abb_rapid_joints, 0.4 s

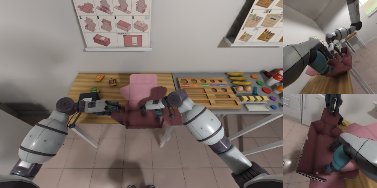R joints 23 31 -30 114 56 -73 -28, 490 -61 24, -7 5 -100, 37 93 2, 70, tips 21 13 153, 30 103 155, 6 103 154. L joints 6 36 -5 112 108 -67 -80, 467 155 115, 17 -63 -76, -5 76 -65, 31, tips 21 -32 153, 30 -83 154, 6 -83 154. Torso joints 547. Base. Head 0 52. Camera 130 1 720, 62 0 -79, 0 -100 0
T_ROB_R: MoveAbsJ [22.9,31.4,-30.4,113.9,56.3,-73.2,-28.5], vmax, fine, tool0;
T_ROB_R: g_MoveTo 69.9;
T_ROB_R: Set_thumb [21.3,12.7,153.3];
T_ROB_R: Set_index [29.6,103.0,154.7];
T_ROB_R: Set_middle [5.7,103.1,154.4];
T_ROB_L: MoveAbsJ [5.8,36.1,-4.8,111.6,108.0,-66.8,-80.0], vmax, fine, tool0;
T_ROB_L: g_MoveTo 30.9;
T_ROB_L: Set_thumb [21.5,-31.7,153.4];
T_ROB_L: Set_index [29.8,-82.7,154.1];
T_ROB_L: Set_middle [5.7,-83.3,154.3];
Set_torso [547.1];
Set_base [0.0,0.0,0.0];
Set_head [0.0,52.0];

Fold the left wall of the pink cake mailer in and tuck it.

T_ROB_R: MoveAbsJ [22.4,31.4,-30.2,112.8,57.2,-72.0,-29.8], vmax, fine, tool0;
T_ROB_R: g_MoveTo 70.8;
T_ROB_R: Set_thumb [21.3,13.1,153.1];
T_ROB_R: Set_index [29.7,103.1,154.7];
T_ROB_R: Set_middle [5.7,104.2,155.2];
T_ROB_L: MoveAbsJ [13.2,34.3,-12.9,114.3,101.5,-63.9,-71.7], vmax, fine, tool0;
T_ROB_L: g_MoveTo 29.0;
T_ROB_L: Set_thumb [21.5,-33.8,152.4];
T_ROB_L: Set_index [29.7,-82.2,154.1];
T_ROB_L: Set_middle [5.7,-82.7,154.4];
Set_torso [545.8];
Set_base [-0.1,-0.1,0.0];
Set_head [-0.1,52.0];
